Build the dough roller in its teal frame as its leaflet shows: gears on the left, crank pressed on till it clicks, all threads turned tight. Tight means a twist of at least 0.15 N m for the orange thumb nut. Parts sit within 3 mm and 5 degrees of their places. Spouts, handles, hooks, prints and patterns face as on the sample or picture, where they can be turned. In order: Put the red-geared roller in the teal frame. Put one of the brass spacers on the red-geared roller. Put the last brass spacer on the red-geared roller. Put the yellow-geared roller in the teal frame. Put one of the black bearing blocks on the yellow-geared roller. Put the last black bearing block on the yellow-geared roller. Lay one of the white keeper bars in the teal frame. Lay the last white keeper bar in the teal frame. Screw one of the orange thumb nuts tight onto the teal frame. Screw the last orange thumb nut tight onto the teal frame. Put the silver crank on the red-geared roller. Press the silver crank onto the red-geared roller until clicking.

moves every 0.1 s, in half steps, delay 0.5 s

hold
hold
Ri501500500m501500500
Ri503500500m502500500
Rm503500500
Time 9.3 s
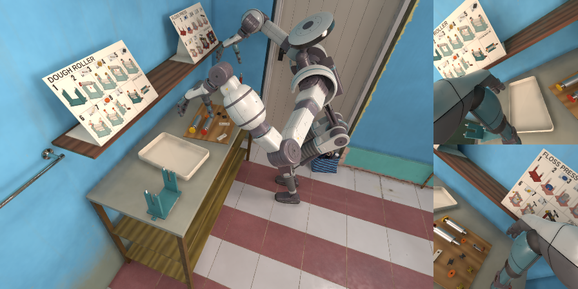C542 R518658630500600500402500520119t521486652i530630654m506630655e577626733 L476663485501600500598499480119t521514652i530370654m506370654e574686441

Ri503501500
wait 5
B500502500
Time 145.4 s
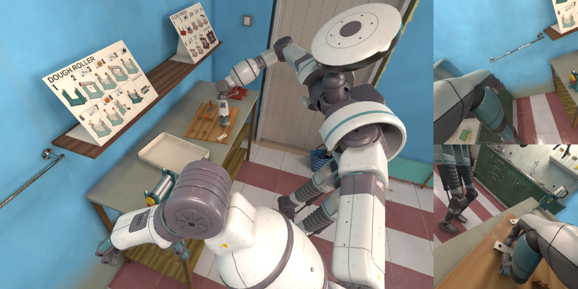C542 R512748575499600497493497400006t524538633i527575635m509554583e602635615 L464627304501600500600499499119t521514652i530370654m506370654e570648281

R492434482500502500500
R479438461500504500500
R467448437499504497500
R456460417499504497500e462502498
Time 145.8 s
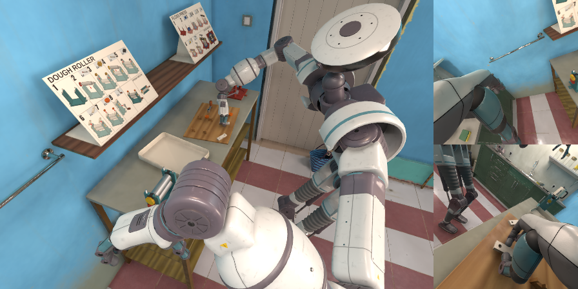C542 R512745575499600497493497400006t524538633i527575635m509554580e603634615 L464627304501600500600499499119t521514652i530370654m506370654e570648281

R449468406500506500500e448500494
R447472401499506502500e443502492
R448474399500506500500e437508490
R448474399500506500500
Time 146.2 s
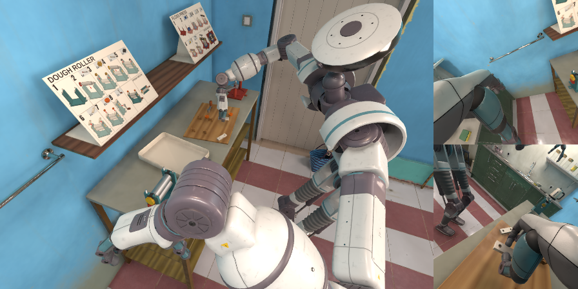C542 R509732569499600497491497400007t524538633i527575635m509555579e606632616 L465626304501600500600499499119t521514652i530370654m506370654e570648281

R448474399499506502500
R450474400497506501500
R448474399497506501500
R447474401499508502500
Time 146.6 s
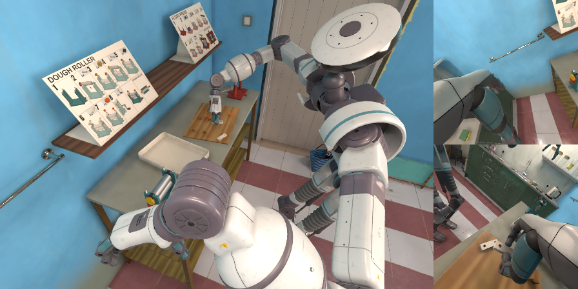C542 R498726549500600497487497401007t524538633i527575635m509555579e596632614 L464627304501600500600499499119t521514652i530370654m506370654e570648281

R448474399499508502500e420498468
R450474400499506502500e419492465
R448474399499506502500e417492460
R449478402500506500500e419496459
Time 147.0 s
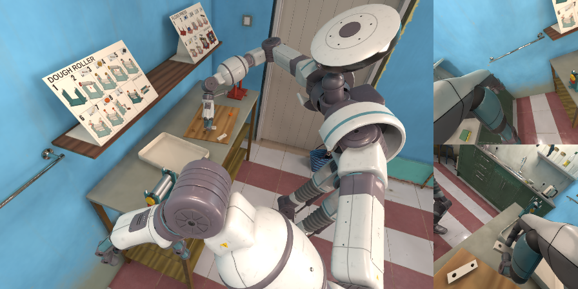C542 R488720528500600497483497402007t524538633i527575635m509555579e582634611 L464627304501600500600499499119t521514652i530370654m506370654e570649281

R447472401499506502500e421492455
R449476402499506502500e419492448
R448474399499506502500e421490445
R448474399499506502500e421488440
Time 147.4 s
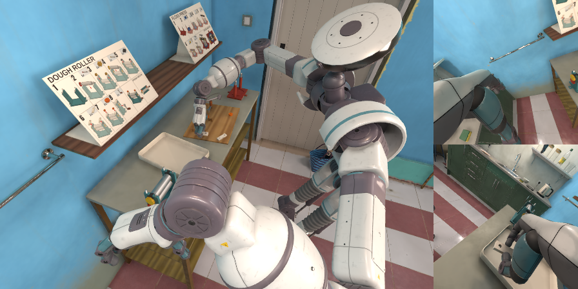C542 R476715507499600497478497403007t524538633i527575635m509555579e565634604 L464627304501600500600499499119t521514652i530370654m506370654e570648281

R450476400499506502500e424486437
R449474402499506502500e426486432
R448474399499508502500e430484429
R450482398499508502500e430488422
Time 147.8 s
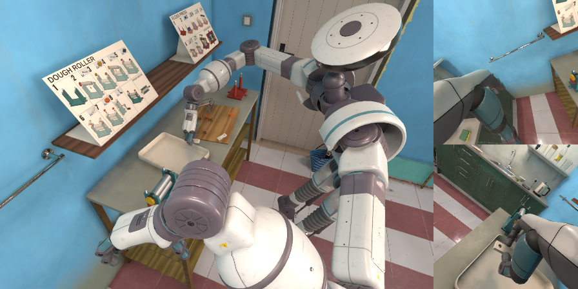C542 R465709486499600497473497404007t524538633i527575635m509555579e547632594 L464627304501600500600499499119t521514652i530370654m506370654e570648281

R453486397499506502500e435490420
R453490397499506502500e437490414
R454496395499506502500e440494409
R456502394499506502500e443498406
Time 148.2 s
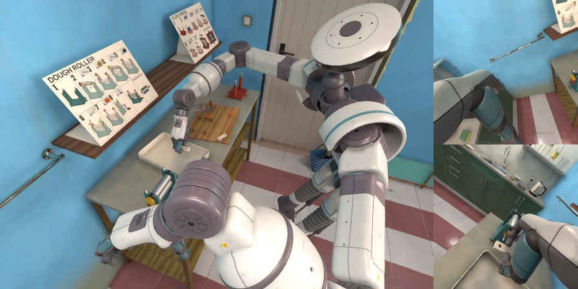C542 R454704464499600497469497405007t524538633i527575635m509555579e531629580 L464626304501600500600499499119t521514652i530370654m506370654e570648281

R457500392499506502500e448498404
R457500392499506502500e453498402
R458500395499506502500e459500399
R461502404501506503500e467502405
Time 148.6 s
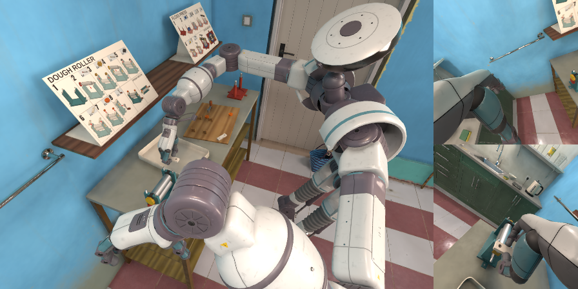C542 R444701443499600497464497407007t524538633i527575635m509555579e516627563 L464627304501600500600499499119t521514652i530370654m506370654e570648281

R466504418501506503500e475504417
R476510443e484506442
R487516469499502502500
R493516491
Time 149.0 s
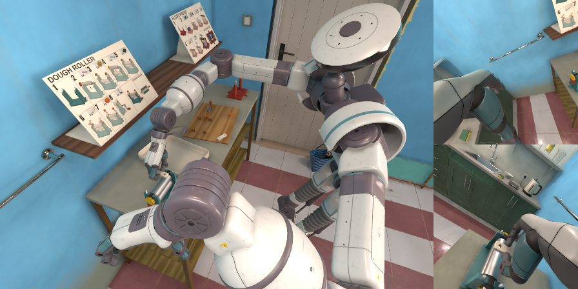C542 R435701420499600497461497408007t524538633i527575635m509555579e505627542 L464627304501600500600499499119t521514652i530370654m506370654e570648281

R498512499
R499510502
R500508500
R500504500
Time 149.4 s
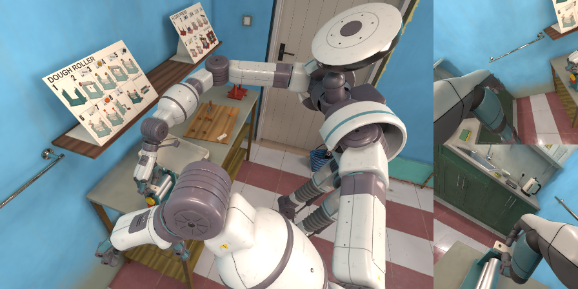C542 R429702404499600498458498409007t524538633i527575635m509555579e500627524 L464627304501600500600499499119t521514652i530370654m506370654e570648281

hold
hold
hold
hold
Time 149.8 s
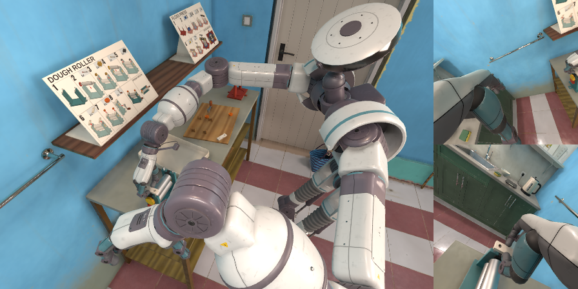C542 R429705404498600498458497410007t524538633i527575635m509555579e499629522 L464627304501600500600499499119t521514652i530370654m506370654e570648281

R500502500
R500506500498500499500
R500510500
R500510500
R498510499
R500512500
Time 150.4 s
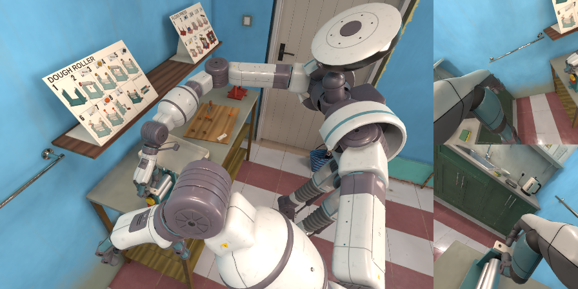C542 R429705404498600498458497410007t524538633i527575635m509555579e499629522 L464627304501600500600499499119t521514652i530370654m506370654e570648281

R500512500
R500510500
R500512500
R500510500
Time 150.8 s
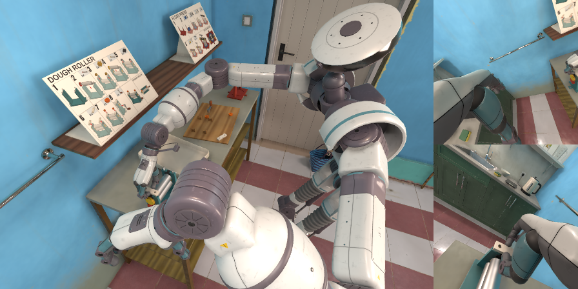C542 R429707403498600497458496410007t524538633i527575635m509555579e499631522 L464627304501600500600499499119t521514652i530370654m506370654e570648281

R500510500
R500508500
hold
hold
